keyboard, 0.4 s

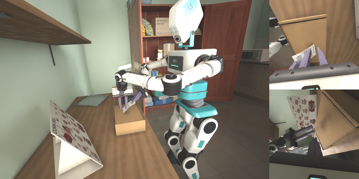R -27 357 850, -48 29 -83, 41 91 7, 0. L -104 375 791, -7 94 34, -98 0 -20, 27. Base. Camera 1296, -2 30 95, 100 6 0

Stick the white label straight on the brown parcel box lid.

R> a3 f35 s9 i1 l4 x1 L> d4 f25 w12
